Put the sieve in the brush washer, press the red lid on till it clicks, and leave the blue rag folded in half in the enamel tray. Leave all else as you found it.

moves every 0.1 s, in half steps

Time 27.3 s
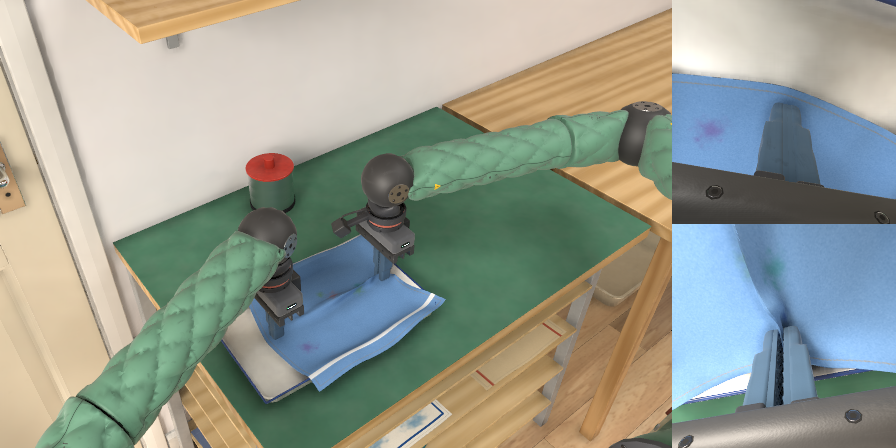C540 R523707461499600500443500582003e644653498 L477707426500600500441500580000e425659311

hold
hold
hold
hold
L502488499
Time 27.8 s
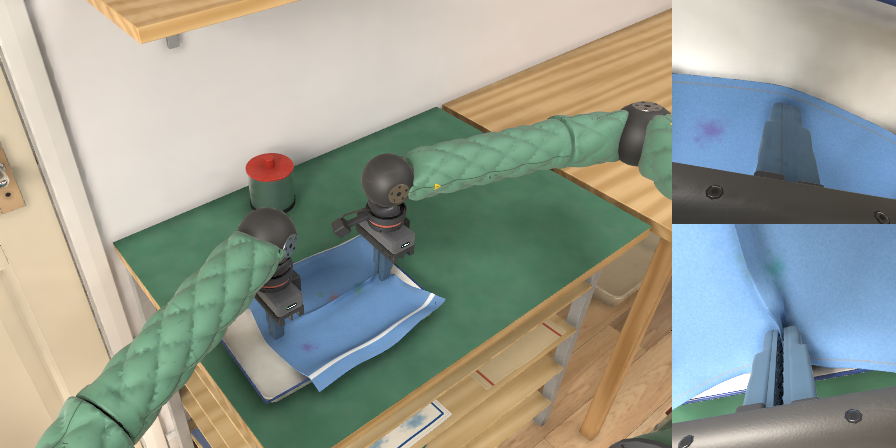C540 R523707461499600500443500582003e644653498 L477707426500600500441500580000e425659311

L503476500500500500540
L502470503500500500540
L502474503500500500540
L501482502500500500540
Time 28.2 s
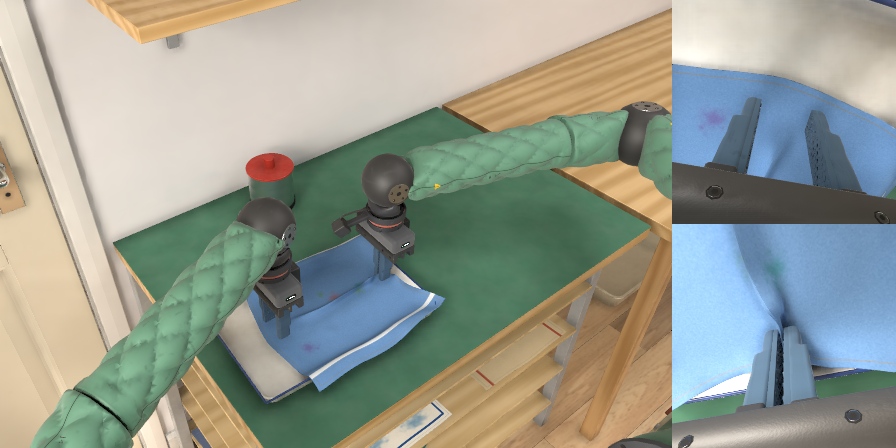C540 R523707461499600500443500582003e644653498 L477702426500600500441500580036e425658312

L501492502500500500524
L503506500
L502516499
L502520499
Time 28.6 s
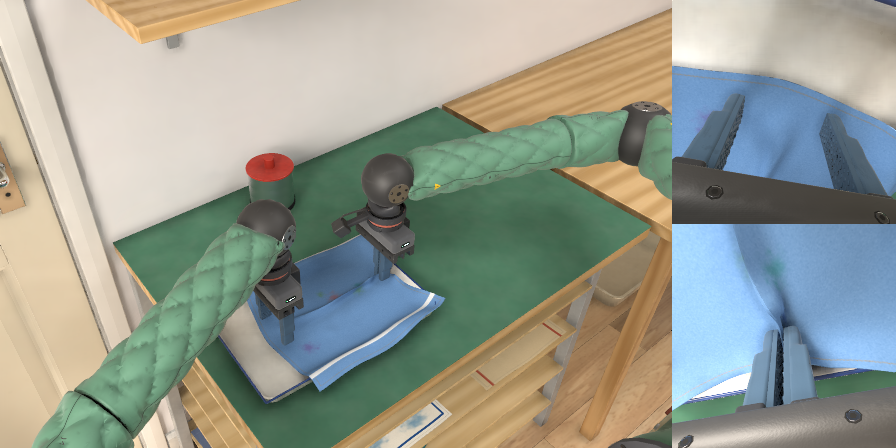C540 R523707461499600500443500582003e644653498 L477704426500600500441500580060e425658312

L502518499
L503512500
L503506500500500500460
L503504500500500500460
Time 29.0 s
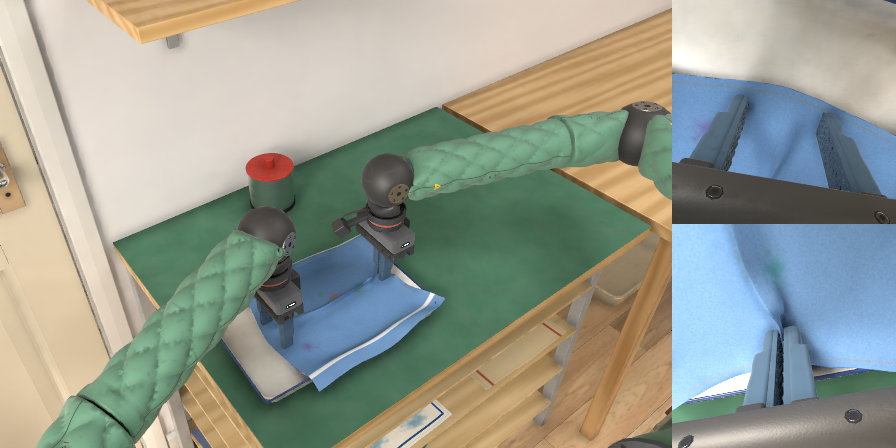C540 R523707461499600500443500582003e644653498 L477707426500600500441500580044e425660312

L502504499500500500490
L502504499500500500490
L502504499500500500490
L502504499500500500490
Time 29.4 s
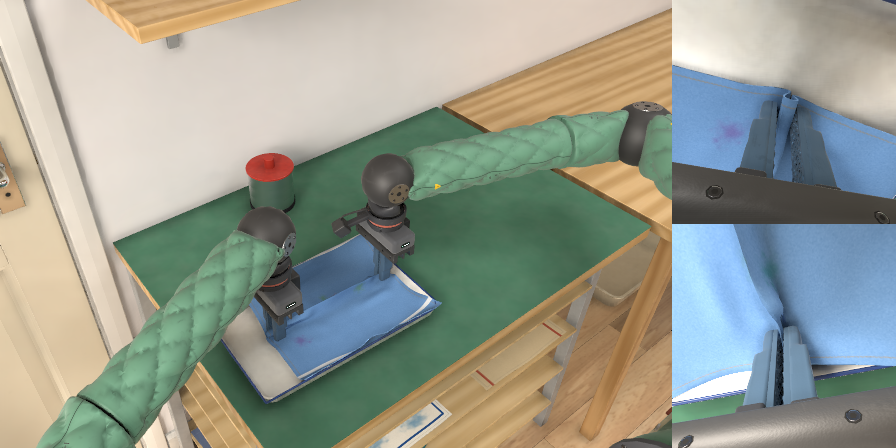C540 R523707461499600500443500582003e644653498 L476707426500600500441500580013e425660312

L502504499500500500494
L504504499500500500493
L504504499500500500490
L502504499500500500493
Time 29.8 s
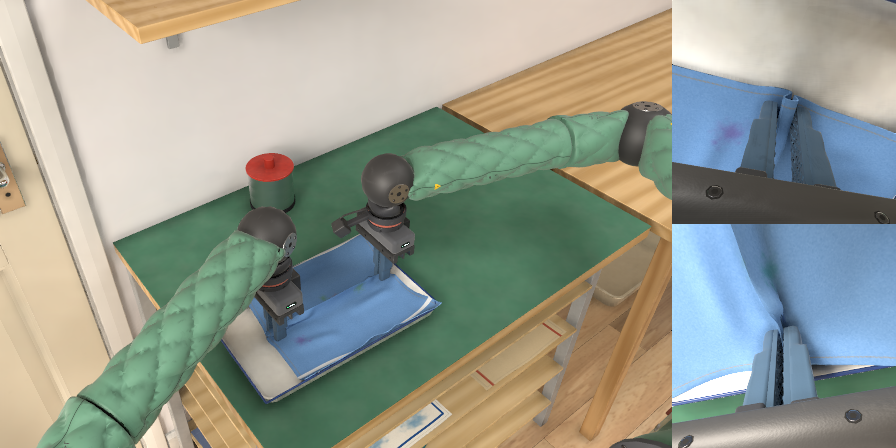C540 R523707461499600500443500582003e644653498 L477707426500600500440500580012e425660312

L502504499500500500494
L502504499498500501494
L502504499498500501495
L503504500500500500495
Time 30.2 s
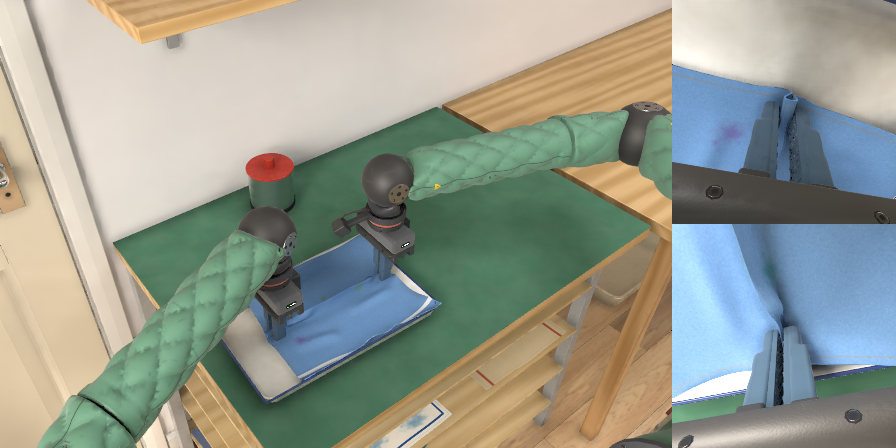C540 R523707461499600500443500582003e644653498 L477707426500600500440500580010e425660312

L502504499500500500495
L503504498
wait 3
R502480499 L502480499
R504452499500498500500 L502452499
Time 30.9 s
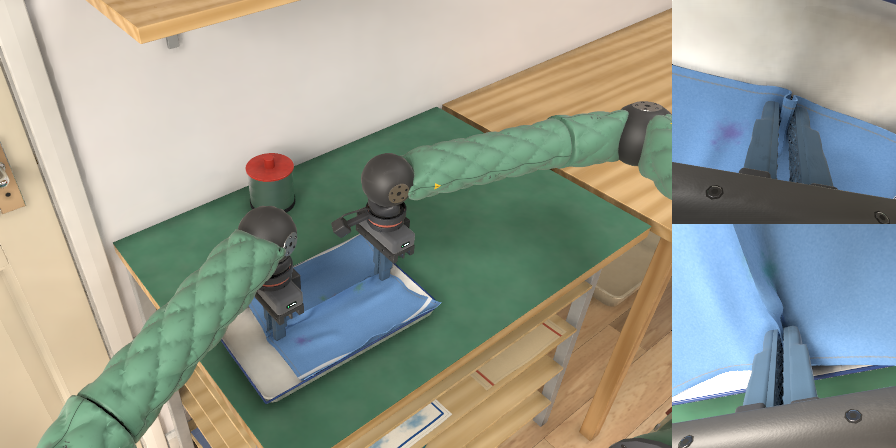C540 R523706461500600500443500582003e644652498 L476706426500600500441500580010e425660312

R504422499 L503422498e494468509
R504406499e491454504 L505404496e494460512
R504398499500498500500e490450503 L503394498e495458516
R504398499 L502398499500500500500
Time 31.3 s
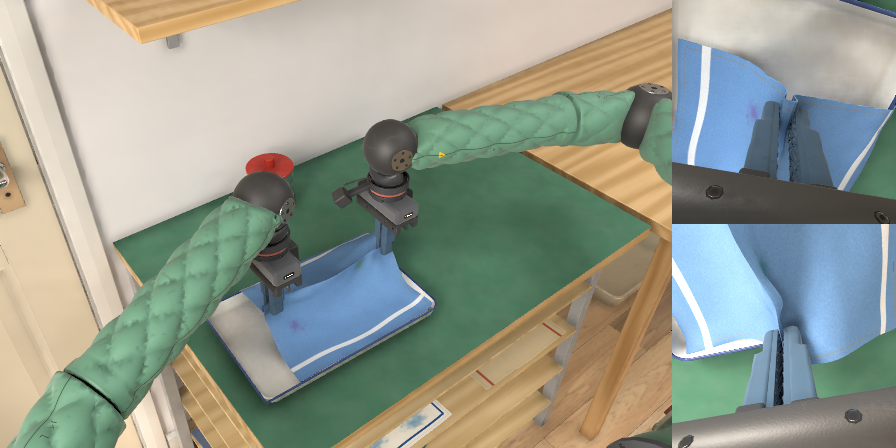C540 R524688461499600500442500581003e644643499 L476688426499600500440500580010e424651313

R504402499500498500500 L502400499
R504404499500498500500 L504402495e499456518
R512408483 L510406480e494434499
R523420463 L520418463e495436486
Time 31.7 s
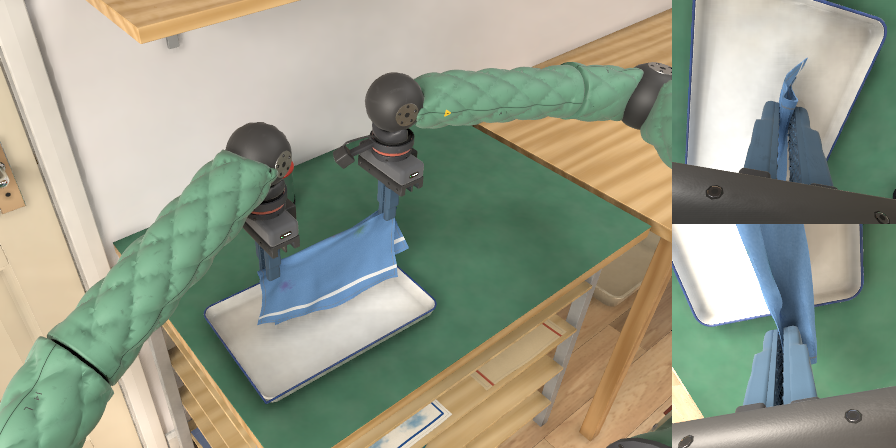C540 R524669460499600500441500581003e643633500 L477668424500600500440500580010e423640314

R535444439 L530442440500502500500
R542472422 L540470423
R546492414 L541492415
R546496414499502498500 L542498416
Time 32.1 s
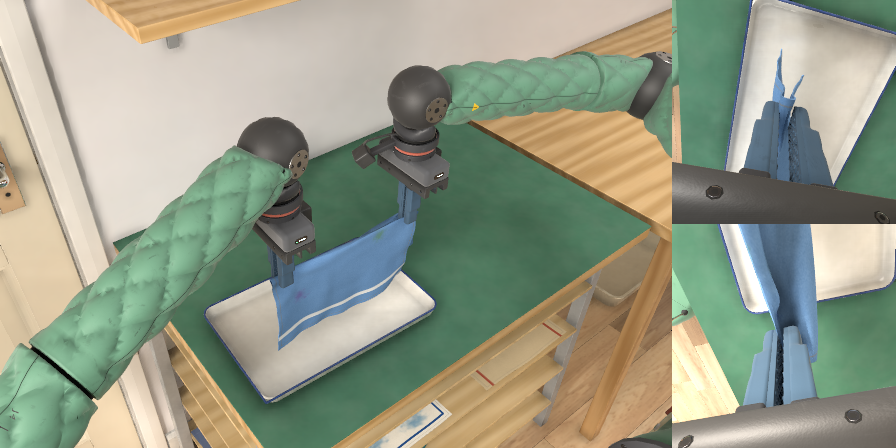C540 R532661445499600500441499581003e643629500 L484660409499600501441499581010e422635304

R546500414 L544500418497502500500
R546500414500502500500e489496498 L544498418e497498450
R547500413500502500500 L545498417499502498500e500496450
R547498415 L544498418499502498500e501496447
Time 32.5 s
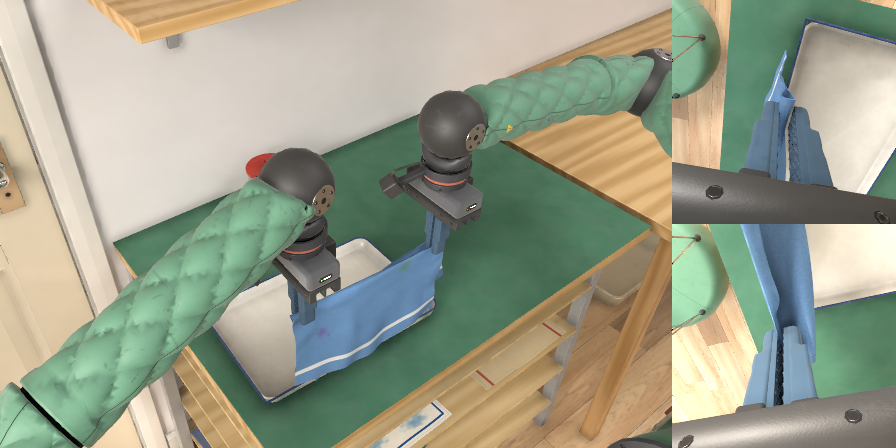C540 R541661427499600501442499581003e641628499 L492661392500600500442499582010e421634293

R539498429499502498500 L536500431e501502457
R528496447 L527498450500502500500
R516502471 L517502472
hold
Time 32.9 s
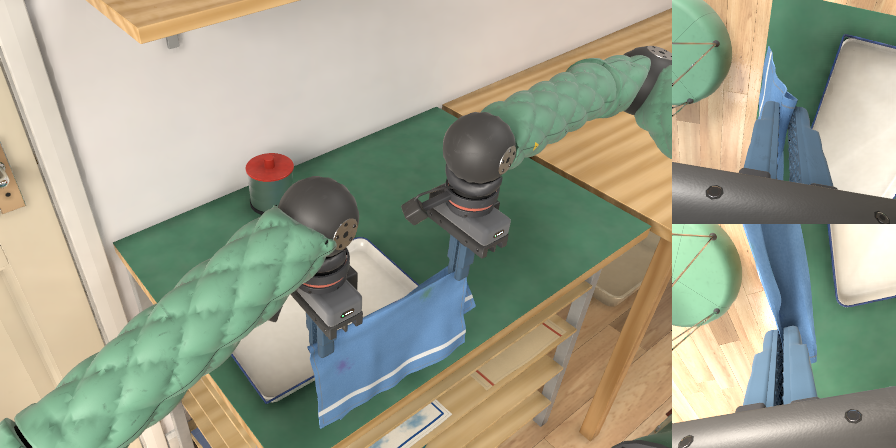C540 R547661415500600501443499582003e638626499 L498661381500600501443499582010e422633286

R504498499
hold
L503496498
hold
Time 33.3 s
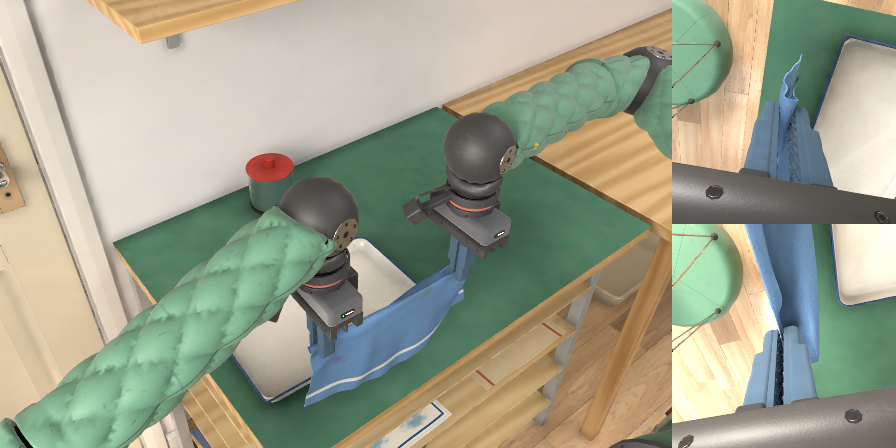C540 R547661415500600500443500582003e638626499 L498661381500600500443500582010e422633285

hold
hold
hold
hold
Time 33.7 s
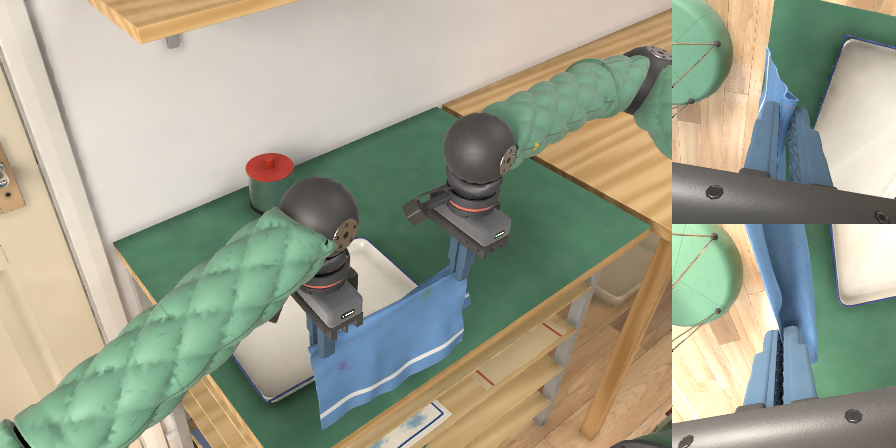C540 R547661415500600500443500582003e638626499 L498661381500600500443500582010e422633285

hold
hold
hold
hold
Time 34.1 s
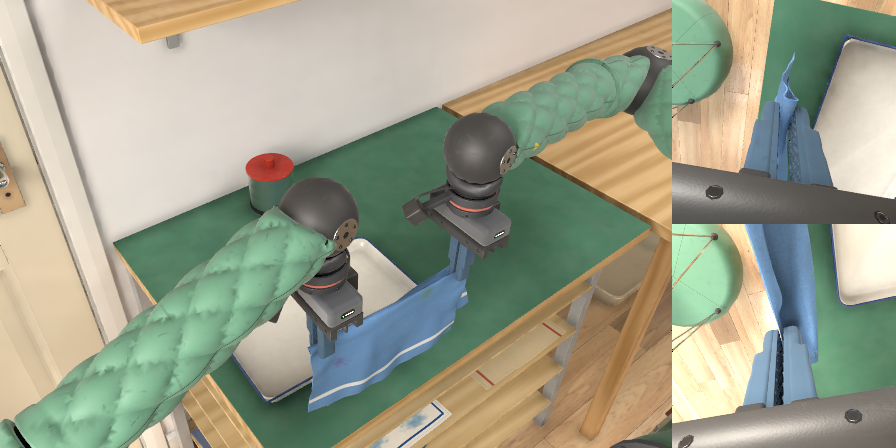C540 R547661415500600500443500582003e638626499 L498661381500600500443500582010e422633285

hold
hold
hold
hold
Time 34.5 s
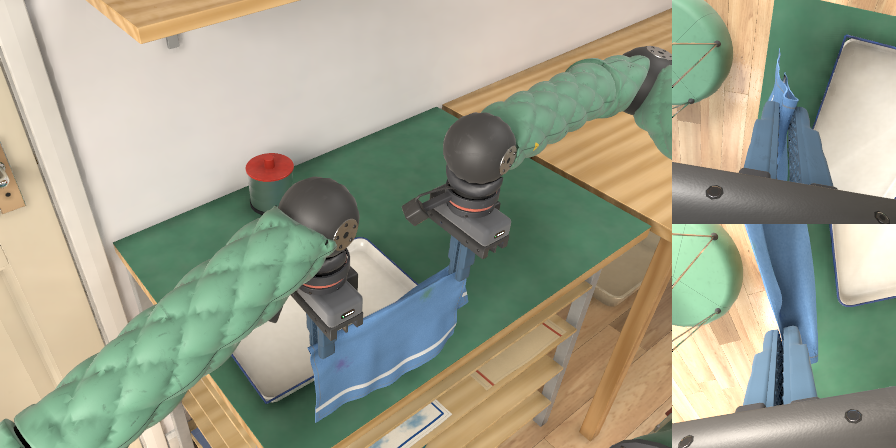C540 R547661415500600500443500582003e638626499 L498661381500600500443500582010e422633285

hold
hold
hold
hold
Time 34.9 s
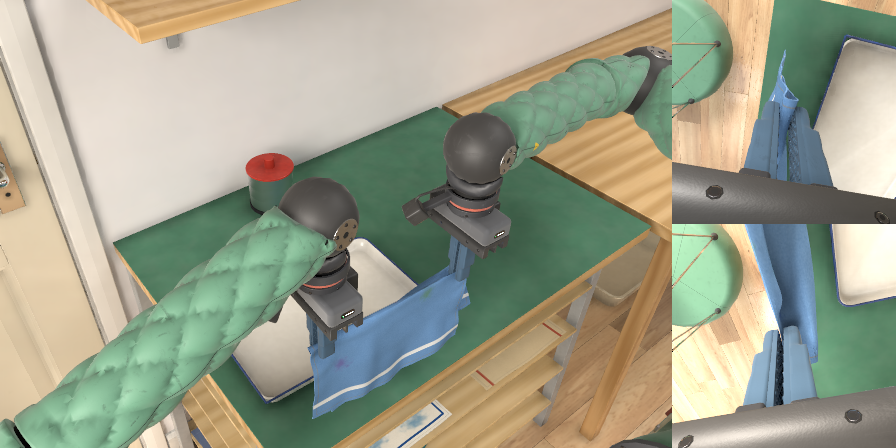C540 R547661415500600500443500582003e638626499 L498661381500600500443500582010e422633285

hold
hold
hold
hold
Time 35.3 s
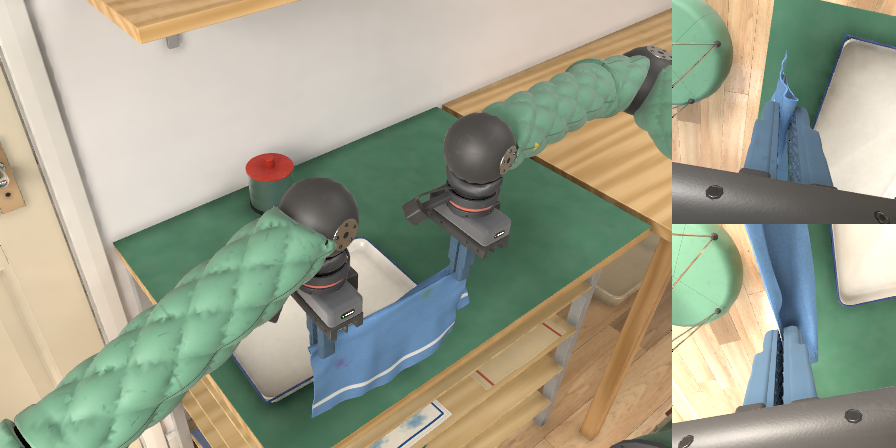C540 R547661415500600500443500582003e638626499 L498661381500600500443500582010e422633285

hold
hold
hold
hold
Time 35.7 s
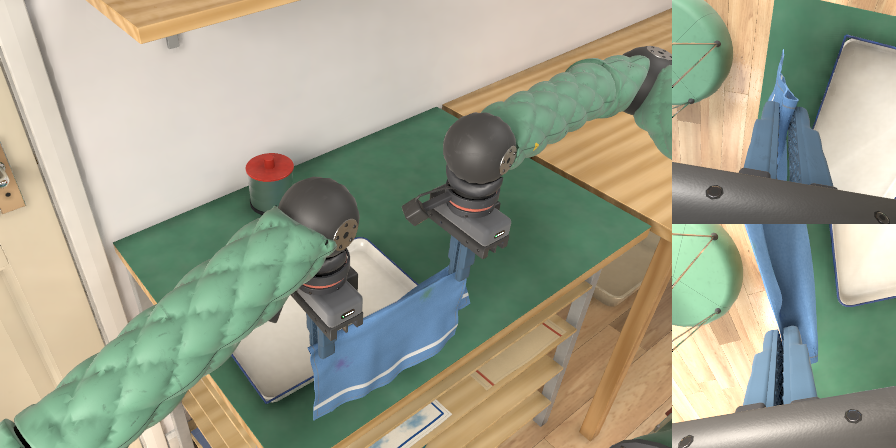C540 R547661415500600500443500582003e638626499 L498661381500600500443500582010e422633285

hold
hold
hold
hold
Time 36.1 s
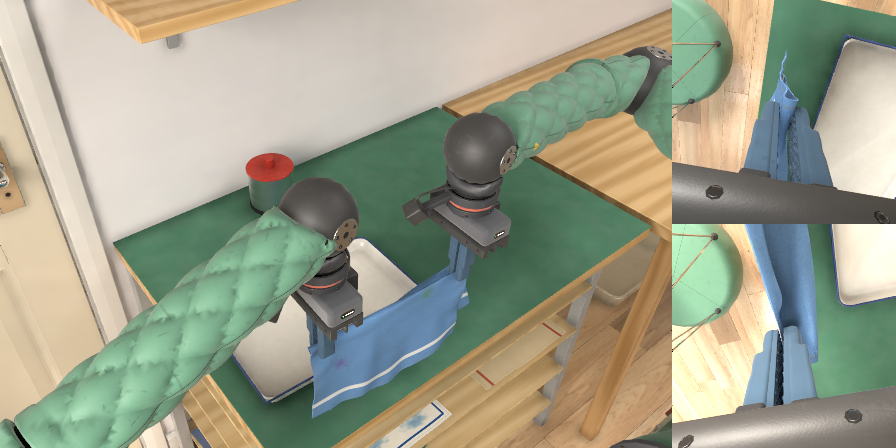C540 R547661415500600500443500582003e638626499 L498661381500600500443500582010e422633285

hold
hold
R497522502 L497522502
R489548508 L489548508
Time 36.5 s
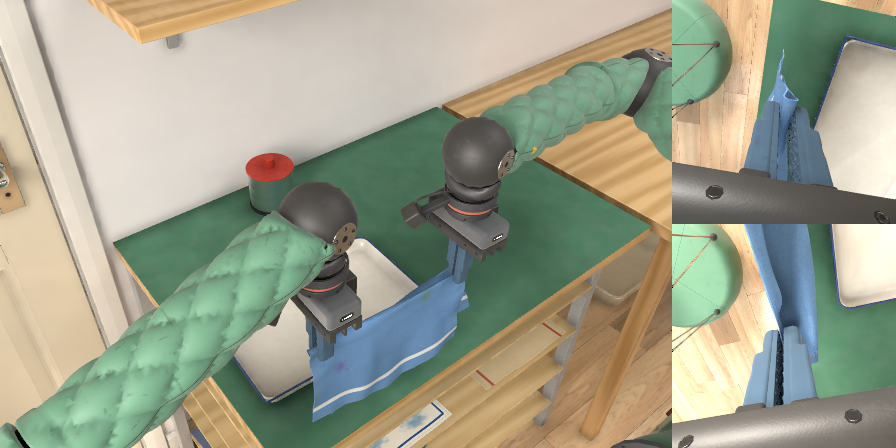C540 R546665415500600500443500582003e638628499 L497664381500600500443500582010e422634285

R477570519 L479570518
R468572534 L469572533500498500500
R458556554 L458556554
R450530570 L450530570e499516536
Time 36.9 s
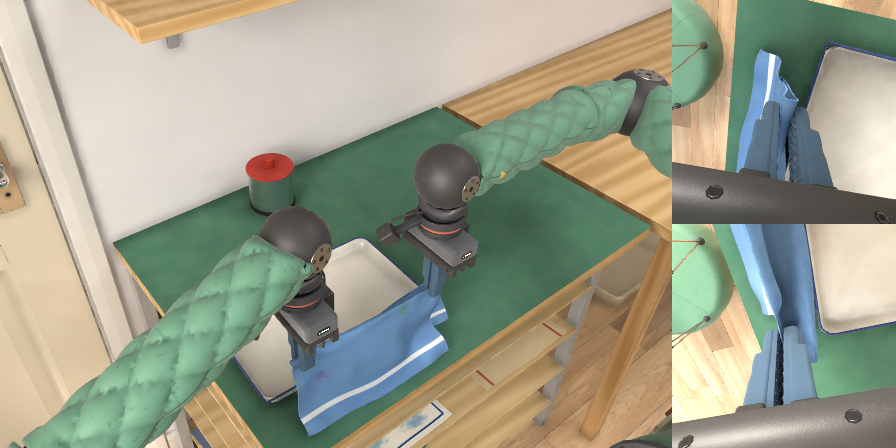C540 R538678424500600500443500582003e638637499 L489678390500600500443501582010e422641285

R445516581 L447516579
R445512581e497506500 L445510581
R445512581 L444512582
R444514579 L445514581
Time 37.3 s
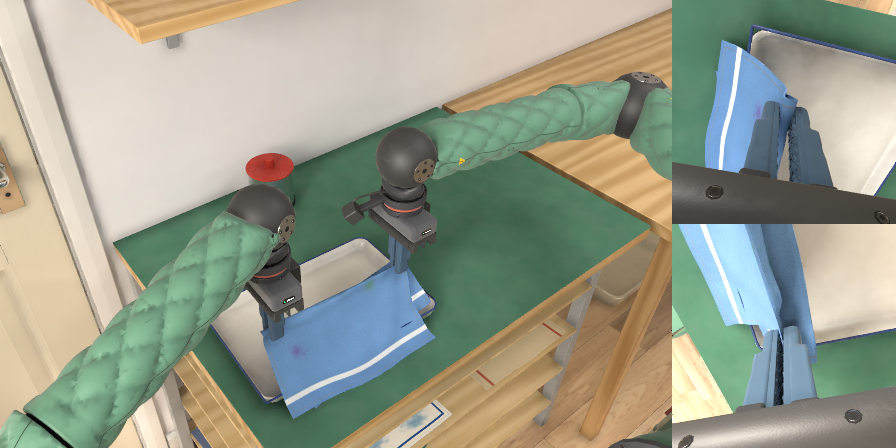C540 R526681441500600500443500582003e638638499 L477681407500600500442501582010e422643294

R448526574 L450524574
R456536565 L456532565
R461544559 L460542557e505520544
R467546549 L467546549e505518541
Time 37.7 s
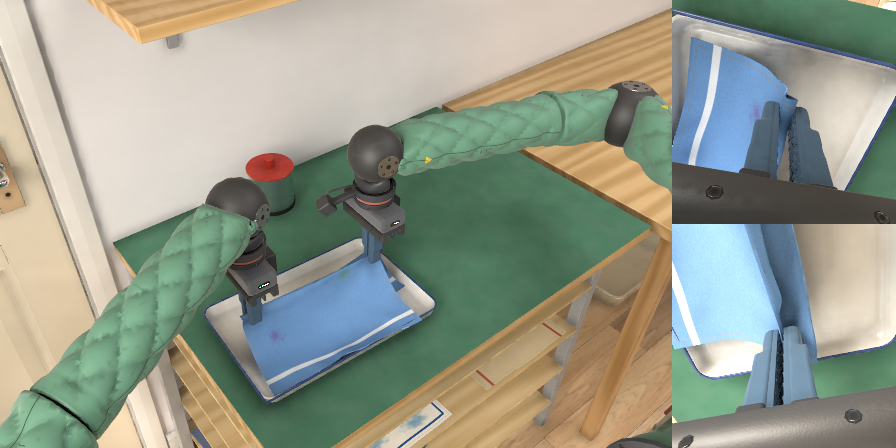C540 R517690455500600500443500582003e635642498 L468690420500600499442501582010e422647303

R471546541 L472546543
R475544536 L474542539
R476540535 L476540535
R479536533 L481538532
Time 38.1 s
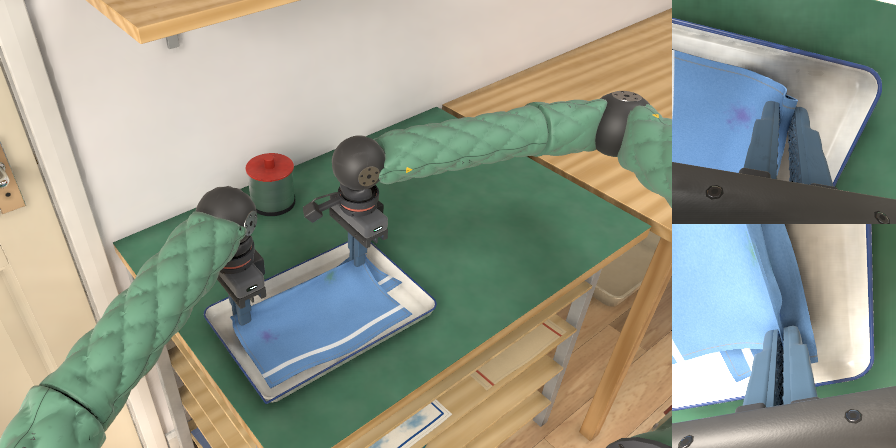C540 R511700463500600500443500582003e633647498 L462699428500600500442500582010e423651308

R481534529 L483534528
R485530524 L485528524
R491514512 L492514513
R500502503 L499502506
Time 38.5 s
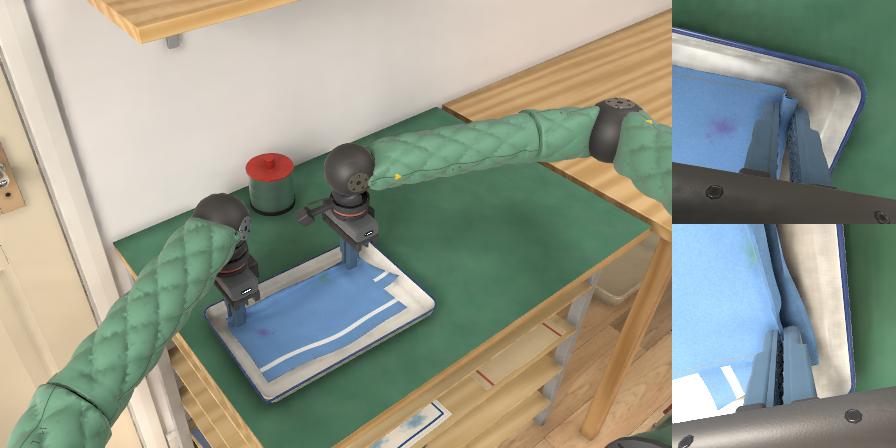C540 R508705467500600500443500582003e631650497 L459705433500600500442500582010e424654311

L503496500
hold
hold
R502498499498500501533 L502496499498500501526
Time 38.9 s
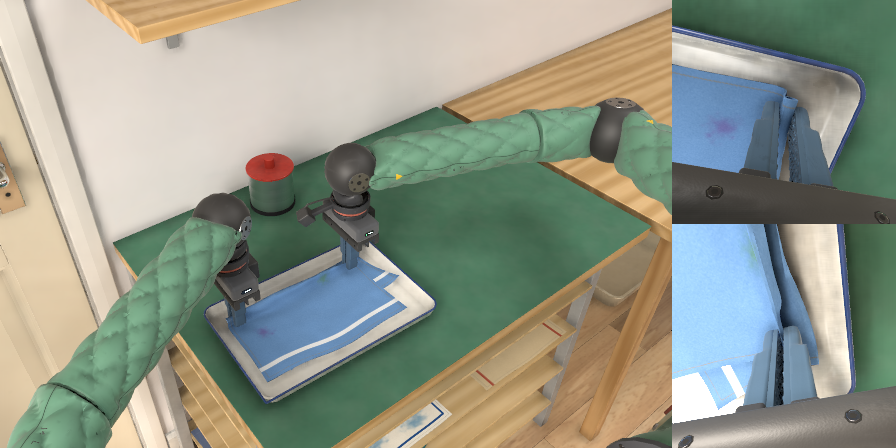C540 R508705467500600500443500582003e631650497 L459705433500600500442500582010e424654311

hold
R502496499500500500500
R502496499
hold
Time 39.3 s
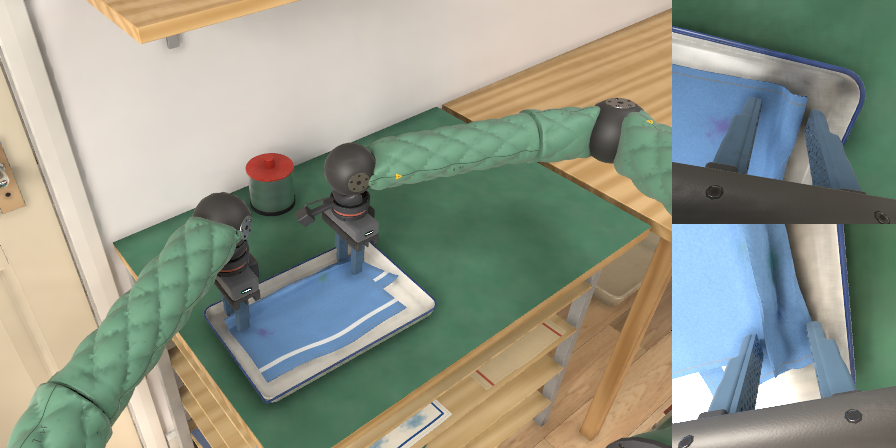C540 R508705467500600500443500582036e631650497 L459705432500600500442500582036e424653312

hold
R503494500 L503494500
R503474500 L503474500
R505450496 L505450496
R515430479 L513430480e496474498
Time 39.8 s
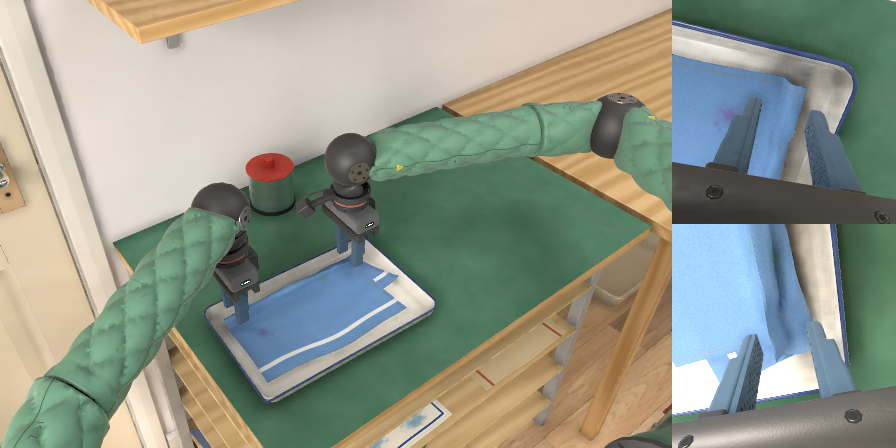C540 R509699467500600500443500582036e631648497 L460699432500600500443500582036e424652312

R527426460 L525426459e494472482
R544444438 L537444435500502500500e494482462
R554468422 L545468419e496494451
R558482414e514498502 L550482410e496498441
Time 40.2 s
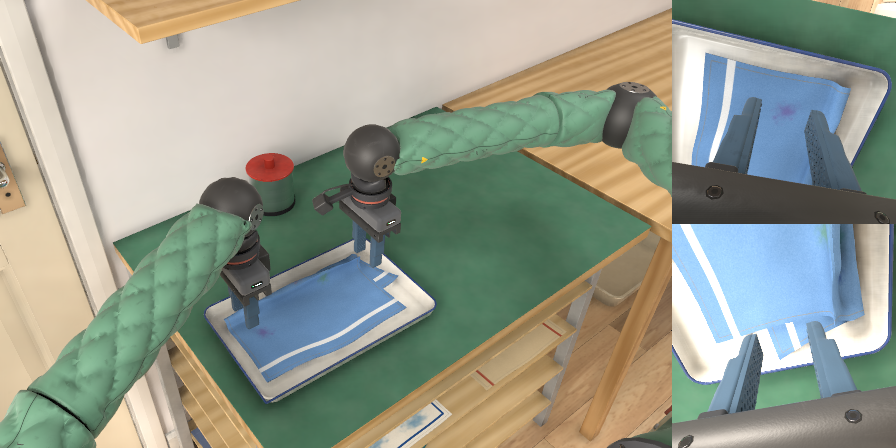C540 R517689453499600500443499582036e634643498 L467689418499600500443499582036e422647303

R557486415e511498502 L550484413e497498442
R546488431499502498500 L542486429e498494454
R533490451 L530490450e501500474
R519494476 L518496474e499506486
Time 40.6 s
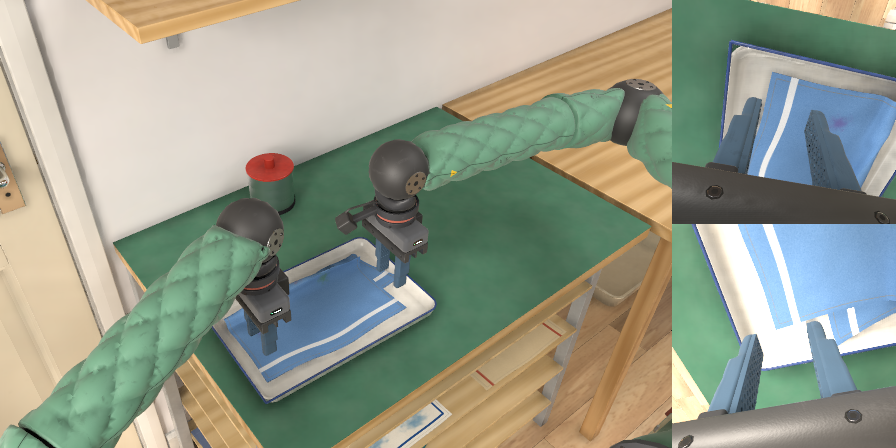C540 R526687440500600500443500582036e637642499 L474686404499600500443499582036e422645292

R508496491 L508498491e500504500
hold
hold
R508516504 L505514504500502500500
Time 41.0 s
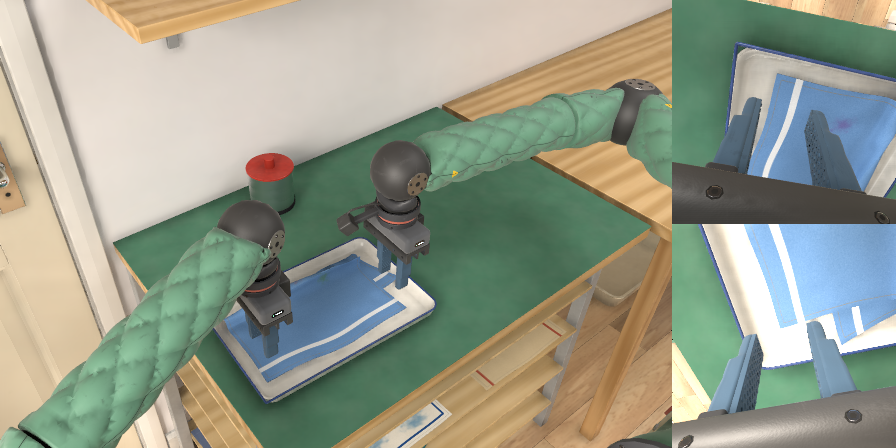C540 R526687440500600500443500582036e637642499 L475687404500600500443500582036e422645291

R513534508 L508534507
R514554509 L509554508
R512562509 L509562508
R508558507 L506558505
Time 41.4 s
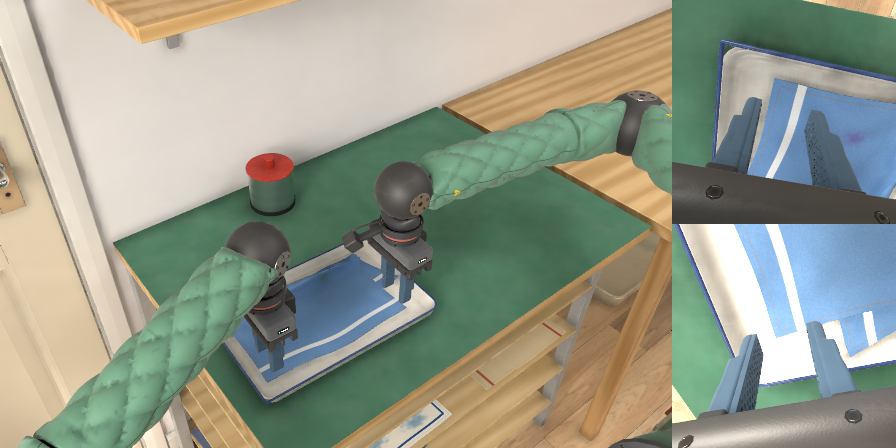C540 R528699441500600500443500582036e640647499 L476699406500600500444500583036e422650292

R506548501 L503548500
R502534499 L503534498
R503524498 L502522499
R503514500 L502512499
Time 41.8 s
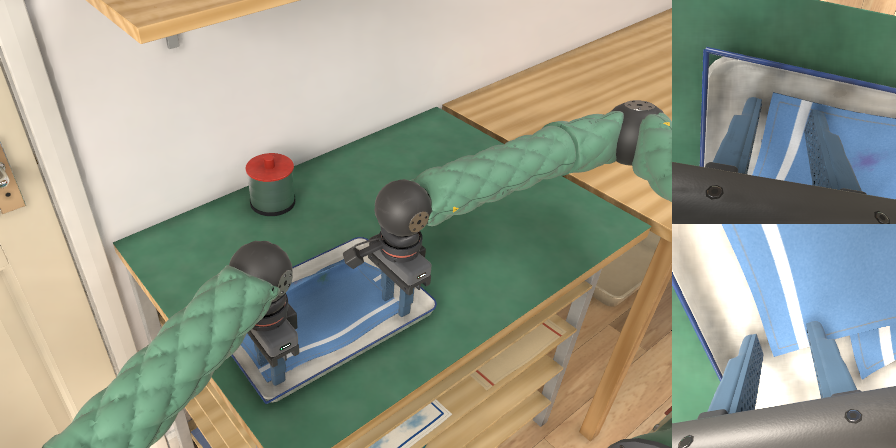C540 R528706442500600500443500582036e641652498 L476706406500600500444500583036e423653292

R503506500501500502464 L503504500500500500464
R502502499 L503502500
R502502499 L502504499
hold
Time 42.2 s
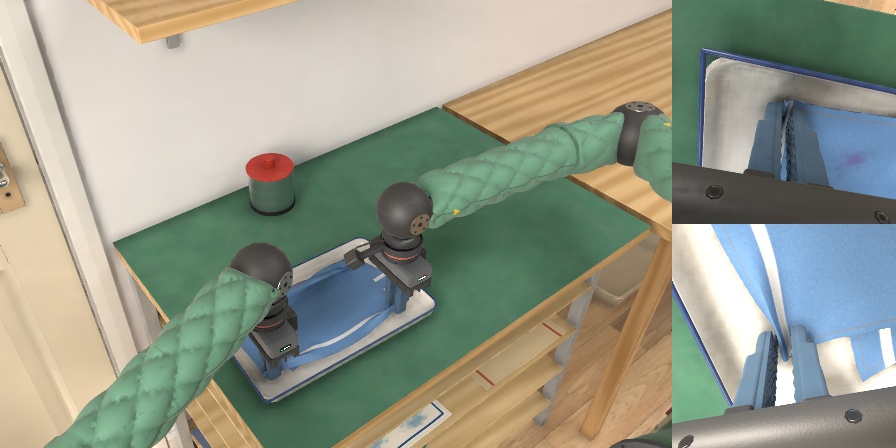C540 R528707442499600501443499582003e641653498 L476707406500600500444500583003e423654292

hold
hold
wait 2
R504480499 L502480499501500502500
R504452499502500503500 L502452499504500502500e498480504
